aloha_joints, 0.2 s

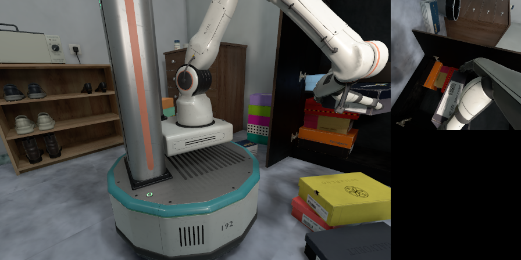R joints 60 24 113 47 89 126, 539 -325 488, 87 -14 -47, 15 99 -1, 136, tips 22 -27 169, 30 158 171, 6 157 175, -17 162 165, -40 146 146. Torso joints 6. Base. Camera -265 -651 614, 42 85 -31, 89 -46 -4
[1.046, 0.413, 1.972, 0.819, 1.559, 2.203, 1.00, 0.022, -0.027, 0.169, 0.030, 0.158, 0.171, 0.006, 0.157, 0.175, -0.017, 0.162, 0.165, -0.040, 0.146, 0.146, 0.006, 0.000, 0.000, 0.000]

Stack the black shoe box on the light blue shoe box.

[1.047, 0.413, 1.974, 0.822, 1.562, 2.194, 1.00, 0.016, -0.002, 0.174, 0.030, 0.132, 0.178, 0.005, 0.139, 0.177, -0.017, 0.157, 0.166, -0.039, 0.145, 0.147, 0.006, 0.016, -0.011, -0.004]
